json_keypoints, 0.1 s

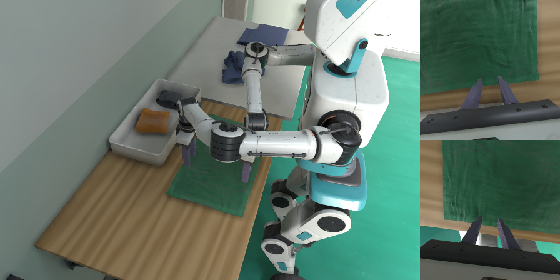R 289 141 836, 0 0 -100, -7 -100 0, 45. L 519 126 834, 0 0 -100, 6 100 0, 44. Base. Camera 242 941 1788, 17 -69 -70, -96 -26 3
{"right": {"points": [288.6, 140.5, 955.6, 290.7, 173.2, 835.6, 286.4, 108.0, 835.5]}, "left": {"points": [519.8, 126.6, 954.1, 521.3, 158.3, 834.1, 517.4, 94.5, 834.2]}, "base": [0.0, 0.0, 0.000]}

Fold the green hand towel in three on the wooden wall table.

{"right": {"points": [288.6, 140.5, 941.6, 290.7, 173.2, 821.6, 286.4, 108.0, 821.5]}, "left": {"points": [519.8, 126.6, 941.1, 521.3, 158.3, 821.1, 517.4, 94.6, 821.2]}, "base": [0.0, 0.1, 0.000]}
